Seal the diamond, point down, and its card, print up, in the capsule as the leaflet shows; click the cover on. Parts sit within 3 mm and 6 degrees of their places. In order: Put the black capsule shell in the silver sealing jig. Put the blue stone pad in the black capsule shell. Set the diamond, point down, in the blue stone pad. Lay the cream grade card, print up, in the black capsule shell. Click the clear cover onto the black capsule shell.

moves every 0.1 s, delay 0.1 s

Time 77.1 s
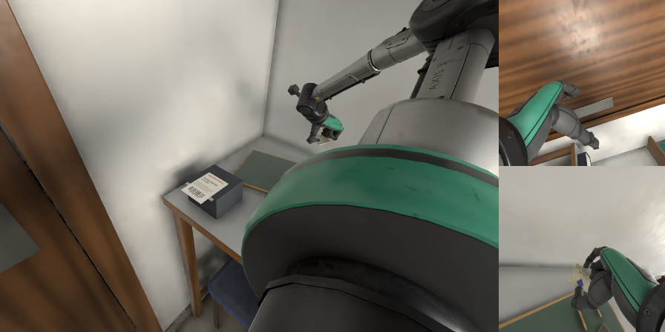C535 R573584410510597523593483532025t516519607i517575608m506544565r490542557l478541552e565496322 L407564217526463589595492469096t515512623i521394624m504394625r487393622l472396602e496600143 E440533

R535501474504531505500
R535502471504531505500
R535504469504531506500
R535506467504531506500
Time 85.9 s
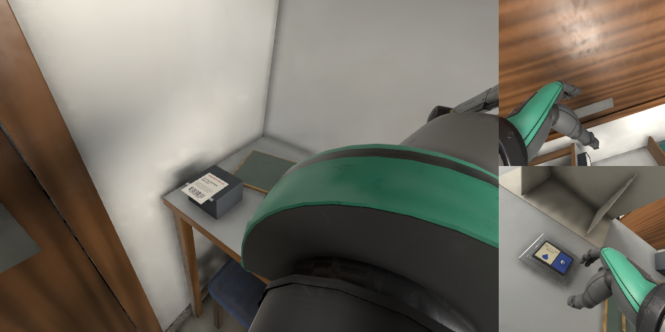C535 R619594352524596514441526424073t515503624i523590625m506592625r490540566l479540559e585502304 L407564217526463589595492469096t515512623i521394624m504394625r487393622l472396602e496600143 E440533

R455497546511481496500r500500501e487490508
R446499531504478501500r500500501e490494508
R438501515496479506500
R435502507488482509500
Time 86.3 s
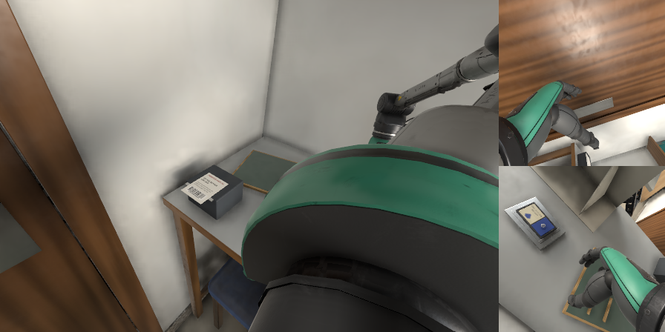C535 R597594369522593531464537414071t515504624i523589625m506591625r490540567l479539559e579497308 L407564217526463589595492469096t515512623i521394624m504394625r487393622l472396602e496600143 E440533

R436503505482485510500
R444504504481489509500
R456503504484492508500
R471502503489496505500
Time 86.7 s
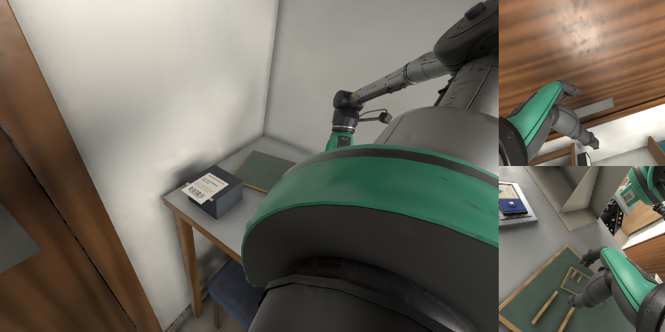C535 R572595370505599510480511403071t515504624i523589625m506591625r490540567l479539559e575502319 L407564217526463589595492469096t515512623i521394624m504394625r487393622l472396602e496600143 E440533

R484501501493498503500
R492500500
R495500500498499501500
R497500501
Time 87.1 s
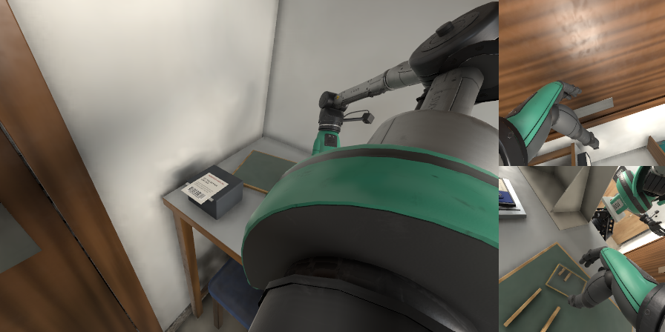C535 R565595371501600501483501402071t515504624i523589625m506591625r490540567l479539559e572507325 L407564217526463589595492469096t515512623i521394624m504394625r487393622l472396602e496600143 E440533

R499500501
hold
hold
hold
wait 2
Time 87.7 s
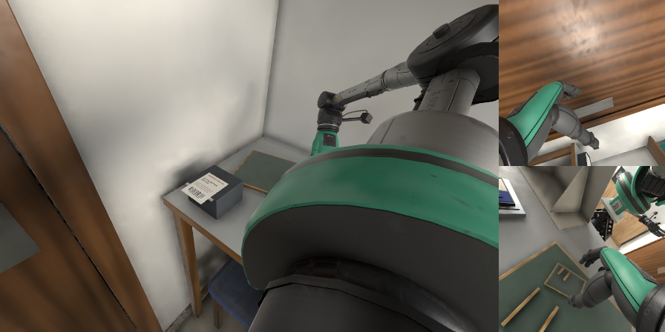C535 R564595371500600500483500401071t515504624i523589625m506591625r490540567l479539559e572508325 L407564217526463589595492469096t515512623i521394624m504394625r487393622l472396602e496600143 E440533

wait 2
R501507500496500501500
R502515501492501502500
R502522502491501502500
R502525503492501501500
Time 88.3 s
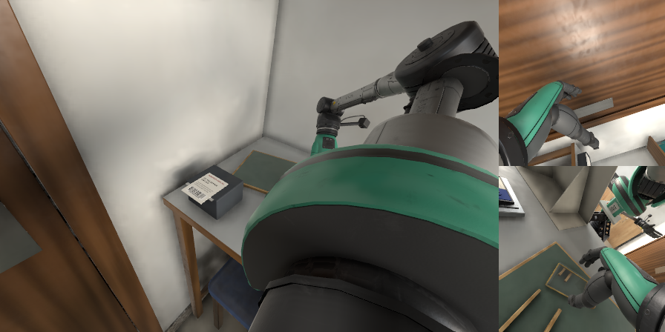C535 R565599371499600493482492402071t515504624i523589625m506591625r490540567l479539559e571512328 L407564217526463589595492469096t515512623i521394624m504394625r487393622l472396602e496600143 E440533

R501522501495500500500
R500515500
R500507499
hold
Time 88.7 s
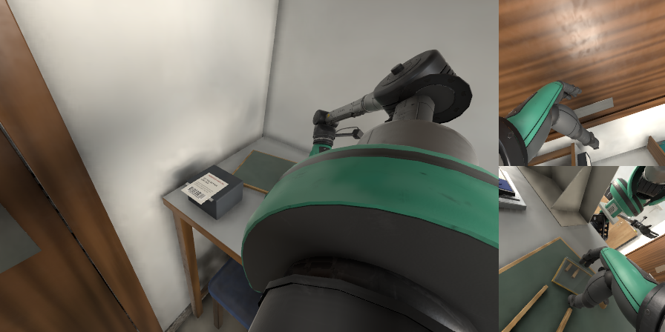C535 R565607371498599487482486403071t515504624i523589625m506591625r490540567l479539559e569521333 L407564217526463589595492469096t515512623i521394624m504394625r487393622l472396602e496600143 E440533

hold
Rt500501500
hold
R500502500t500504500i500498500m500497500
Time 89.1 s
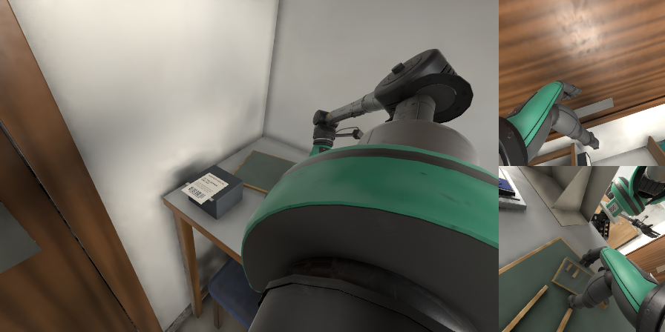C535 R565607371498599487482487402071t515504624i523589625m506591625r490540567l479539559e569521333 L407564217526463589595492469096t515512623i521394624m504394625r487393622l472396602e496600143 E440533

Rt500509500i500492500m500492500
Rt500513500i500488500m500488500
R499502499499500501500t500513500i500489500m500488500
Rt500505501i500500499m500499500r500500499
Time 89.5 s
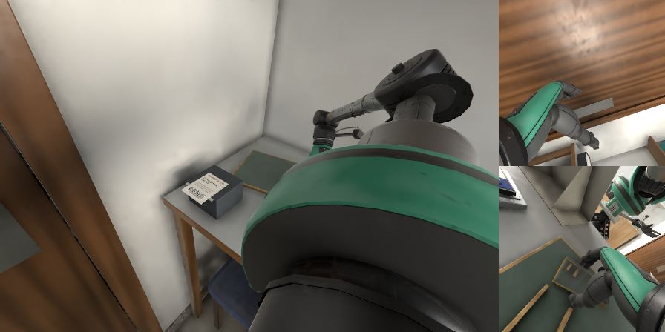C535 R565607372498599488482488402059t515507624i524580626m506581625r490540567l479539559e569521333 L407564217526463589595492469096t515512623i521394624m504394625r487393622l472396602e496600143 E440533

Rt500512500i500499500m500499499r500500498l500500499
R500502499t501521498i499495499m500495498r500500497l500500497
Rt501526497i499491499m500491498r500500497
R500501499r500500497l501500497
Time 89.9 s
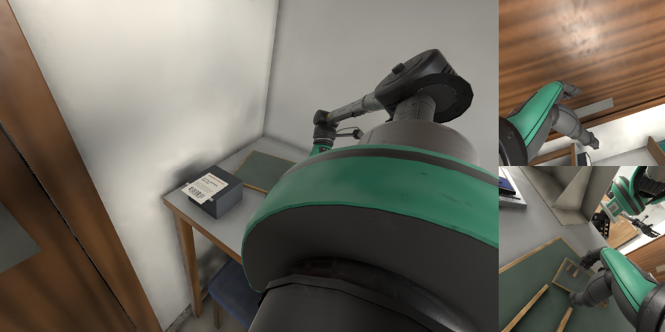C535 R565607372498599488482488402055t515509624i523580625m506580625r490540564l479540557e569521333 L407564217526463589595492469096t515512623i521394624m504394625r487393622l472396602e496600143 E440533

R499495498499500500500t501525497i500489499m500489498r500500497
R499487498501500500500r500500497l501501498
R500478499505500499500r500500497l500500498
R500475498508500498500t501523497l500500498
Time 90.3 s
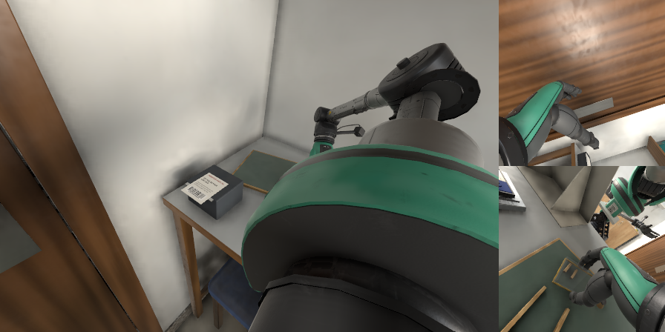C535 R565604371498599489482489402054t515511624i524580625m506580625r490540561l479540555e570519332 L407564217526463589595492469096t515512623i521394624m504394625r487393622l472396602e496600143 E440533

R499478498508500498500r500501497l500500498
R499484498506500499500
R500492500503500500500
Rt502523497r500501499l500501499
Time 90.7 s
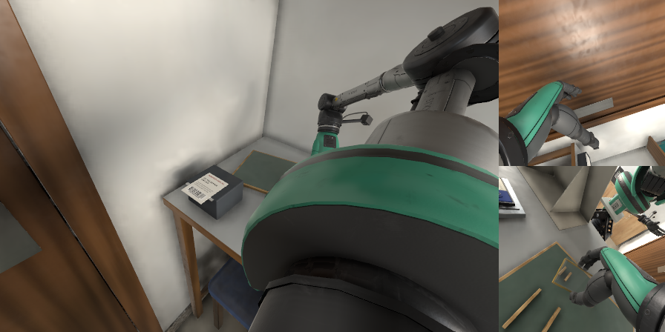C535 R565596371501600500482500402054t515511624i524580625m506580625r490541558l479540552e572509326 L407564217526463589595492469096t515512623i521394624m504394625r487393622l472396602e496600144 E440533

R500500500
hold
R502499499501500500500r499501499l500501499
R511498499505500499500
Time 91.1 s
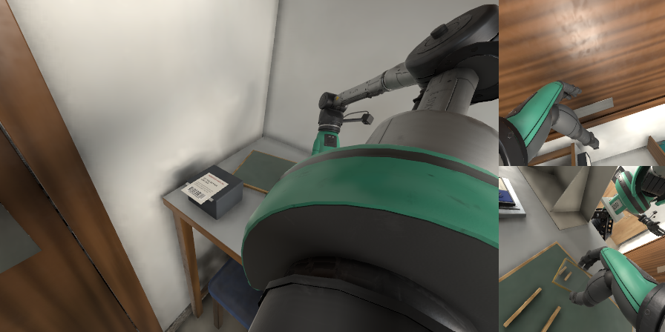C535 R565596371500600500482500402054t515511625i524580625m506580625r490541557l478541551e572508325 L407564217526463589595492469096t515512623i521394624m504394625r487393622l472396602e496600143 E440533

R523497499510500497500e509488484
R539496498515501494500
R551496497519502492500
R559495497519504490500
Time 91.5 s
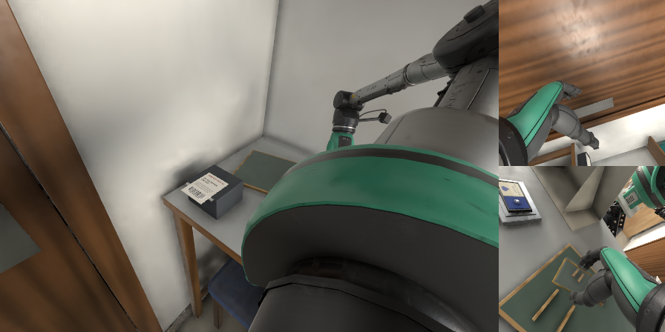C535 R577595371506598517482518403054t515511625i524580625m506580625r490542556l478542551e575503319 L407564217526463589595492469096t515512623i521394624m504394625r487393622l472396602e496600143 E440533

R561495495515507489500
R558497487506513489500
R553498477497520492500
R546497464491522499500
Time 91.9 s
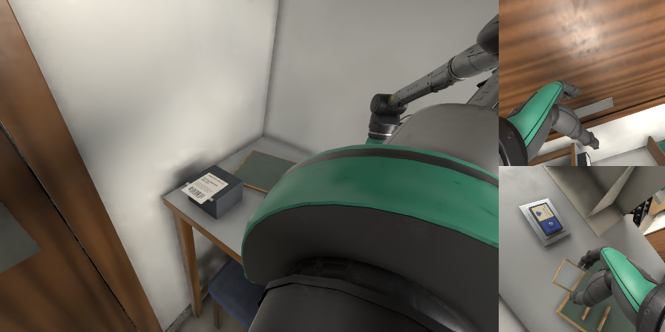C535 R603593367524592530472536411054t515511625i524580625m506580625r490542556l478542551e578497310 L407564217526463589595492469096t515512623i521394624m504394625r487393622l472396602e496600143 E440533

R539496453489521506500e514508488
R538495448490518512500e520512483
R538495449491515516500e522518485
R534495457493511516500e520521489
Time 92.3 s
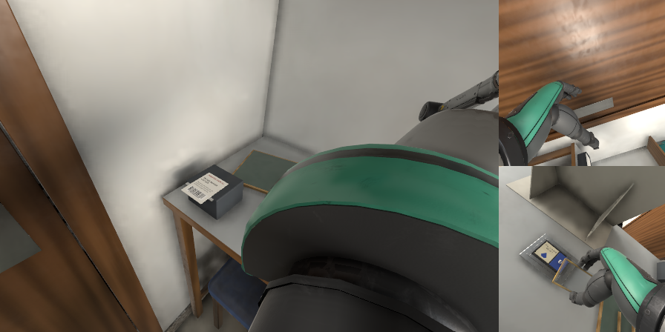C535 R620592347519598509444518419054t515511625i524580625m506580625r490542556l478542551e583500305 L407564217526463589595492469096t515512623i521394624m504394625r487393622l472396602e496600143 E440533

R528497467494508513500e516522493
R518498480496505509500
R510499489498502505500
R505499494499501502500
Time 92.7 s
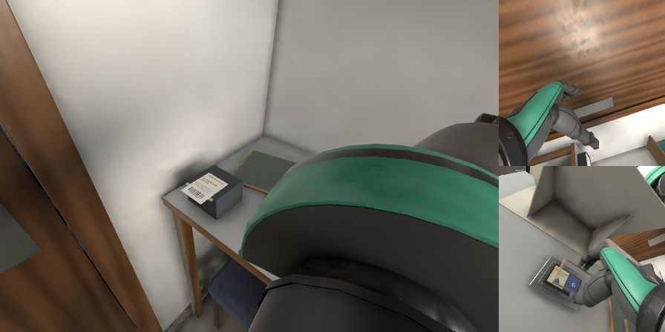C535 R630591334502600501434502425054t515511625i524580625m506580625r490542556l478542551e590509301 L407564217526463589595492469096t515512623i521394624m504394625r487393622l472396602e496600143 E440533

R503499496499501501500
hold
hold
hold
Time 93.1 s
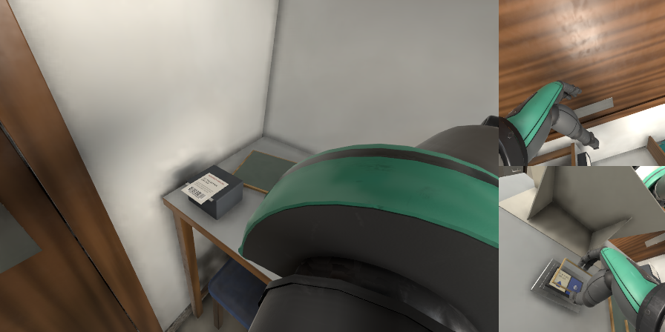C535 R631591332500600500433500426054t515511625i524580625m506580625r490542556l478542551e591510301 L407564217526463589595492469096t515512623i521394624m504394625r487393622l472396602e496600143 E440533

R500499500
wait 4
R502506500500500502500
R504512500499501504500
R506518501498501506500
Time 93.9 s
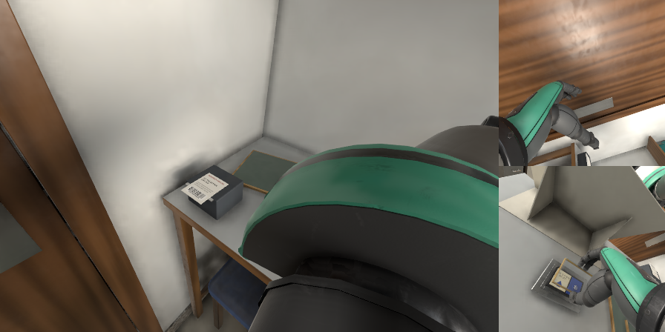C535 R632592332499600500433499426054t515511625i524580625m506580625r490542556l478542551e592512302 L407564217526463589595492469096t515512623i521394624m504394625r487393622l472396602e496600143 E440533

R507520501498501507500
R504517501498500505500
R501512500
R499508500500500500500
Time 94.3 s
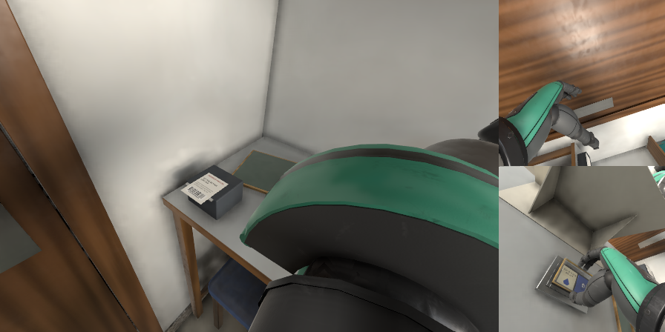C535 R633599332490599497433491426054t515511625i524580625m506580625r490542556l478542551e594524306 L407564217526463589595492469096t515512623i521394624m504394625r487393622l472396602e496600143 E440533

R498506499
R498505500
R498504500
R497503501t503523497i498488499r500501500
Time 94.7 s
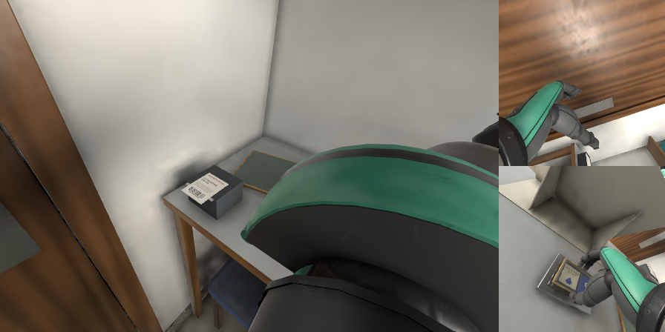C535 R633602332490599497433491426054t515511625i524580625m506580625r490542556l478542551e594526306 L407564217526463589595492469096t515512623i521394624m504394625r487393622l472396602e496600143 E440533

R497501502
R498501502499500499500
R499501501498500498500
R499500500497500497500
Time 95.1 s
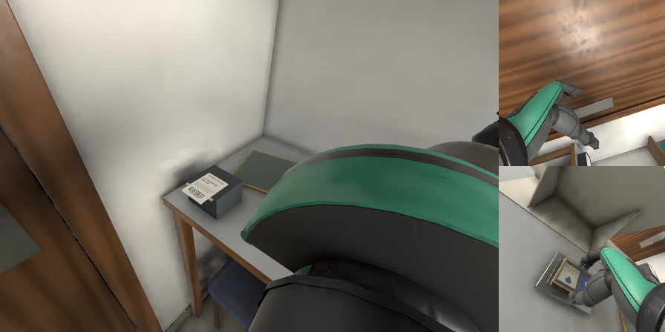C535 R632604333491599496433491427054t516510625i523580626m506580625r490543556l478542551e594526306 L407564217526463589595492469096t515512623i521394624m504394625r487393622l472396602e496600143 E440533

R499500500498500497500
R498500499t500524496m500490498
R498500497
R499500497501500498500
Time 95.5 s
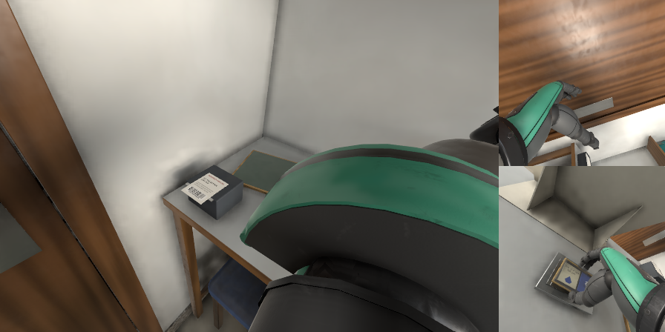C535 R631604333494600494433491427054t516510625i523580626m506580625r490543556l478542551e593524307 L407564217526463589595492469096t515512623i521394624m504394625r487393622l472396602e496600143 E440533

R499501499503500497500
R499501499504500497500
R499500499504500497500
R500500500
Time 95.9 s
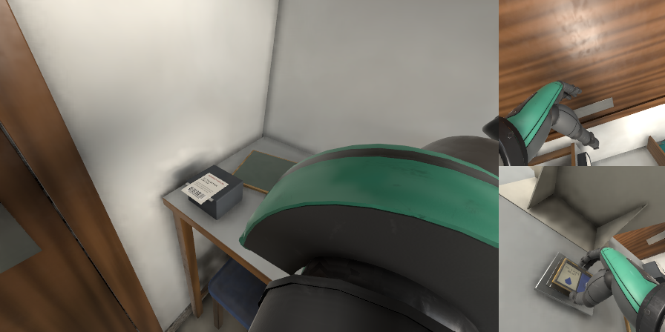C535 R631604332498600497432496426054t515511624i523580626m506580625r490543556l478542551e593520305 L407564217526463589595492469096t515512623i521394624m504394625r487393622l472396602e496600143 E440533

R500500500501500499500
hold
hold
hold
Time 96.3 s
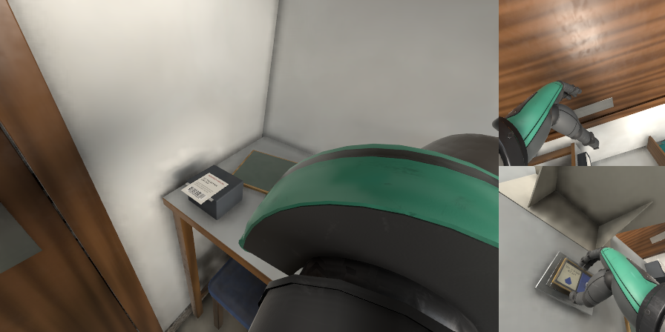C535 R631604332500600500432500426054t515511624i523580626m506580625r490543556l478542551e593518303 L407564217526463589595492469096t515512623i521394624m504394625r487393622l472396602e496600143 E440533

R500501500
R500503500
R500504500
R500505500
R500505500
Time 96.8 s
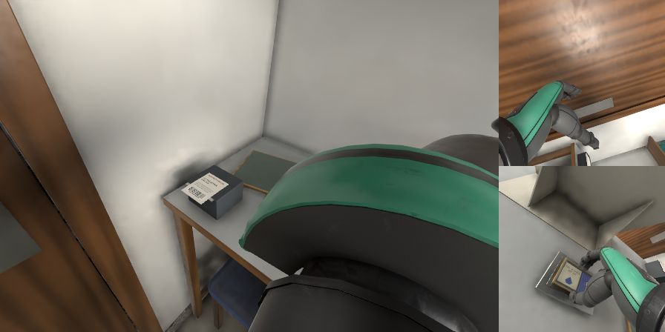C535 R631605332500600500432500426054t515511624i523580626m506580625r490543556l478542551e594519304 L407564217526463589595492469096t515512623i521394624m504394625r487393622l472396602e496600143 E440533

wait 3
R500502501
R500500500
R500499500
R500498500
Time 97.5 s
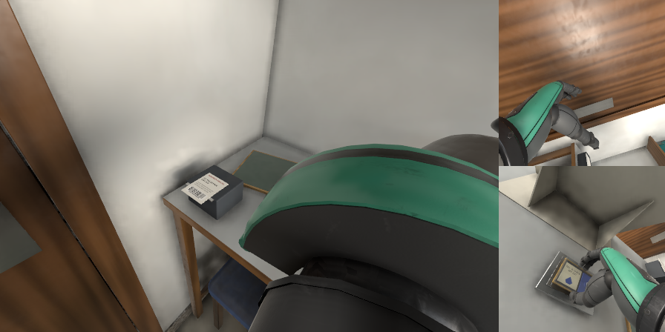C535 R631605332500600500432500426054t515511624i523580626m506580625r490543556l478542551e593518304 L407564217526463589595492469096t515512623i521394624m504394625r487393622l472396602e496600143 E440533

R500497500
hold
hold
hold
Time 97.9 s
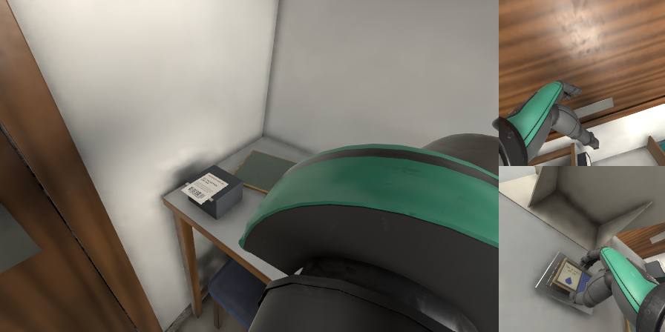C535 R631604332500600500432500426054t515511624i523580626m506580625r490543556l478542551e593518303 L407564217526463589595492469096t515512623i521394624m504394625r487393622l472396602e496600143 E440533

hold
R500500500
R500501500
hold
R500501500t500518498i500491499m500492499
R500501500t500506500i500497500m500497500
Rt500499500i500501500m500501500
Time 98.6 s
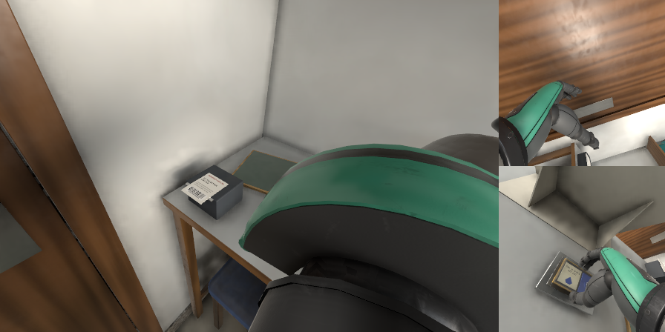C535 R631605332500600500432500426054t515511624i523580626m506580626r490543556l478542551e593518303 L407564217526463589595492469096t515512623i521394624m504394625r487393622l472396602e496600143 E440533

Rt500499500
Rt500499500i500502500m500502500
Rt500498500i500502500m500502500
Rt500495500i500506500m500506500r500499501l500499501
Rt500491500i500510500m500510500r500499504
Rt500494500l501498505
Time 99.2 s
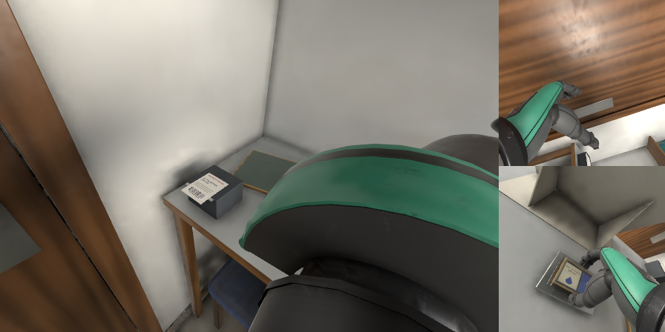C535 R631605332500600500432500426065t515505624i523586626m506586626r490542557l478541551e593518304 L407564217526463589595492469096t515512623i521394624m504394625r487393622l472396602e496600143 E440533

Rr500499507l501499503
Rl501499506
Rt500501500r500499505
R500498500r500500502l500499504
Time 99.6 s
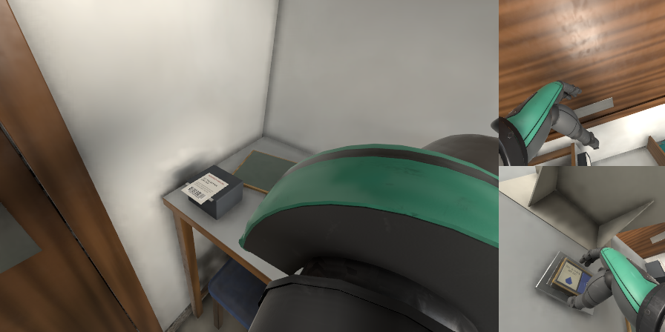C535 R631605332500600500432500426077t515501624i523592626m506592626r490541564l479539557e593518304 L407564217526463589595492469096t515512623i521394624m504394625r487393622l472396602e496600143 E440533

R499490500501500499500r500500501
R499480499
R495470496503500495500
R490464494505500491500e484453483
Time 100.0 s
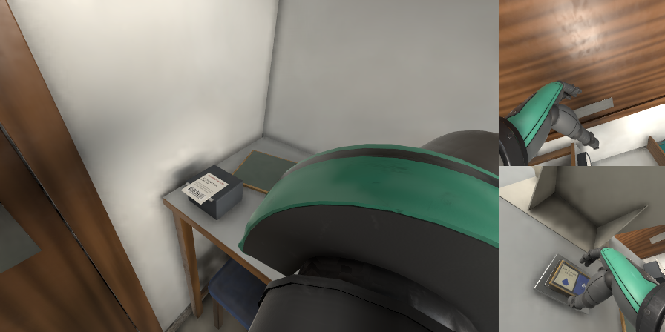C535 R631599332501600501432502426076t515501624i523592626m506592626r490541566l478539559e593515302 L407564217526463589595492469096t515512623i521394624m504394625r487393622l472396602e496600143 E440533

R487466493506500489500e475449486
R486471494506500490500e466452497
R486475494506500490500e452454516
R487477494506500490500e438460532
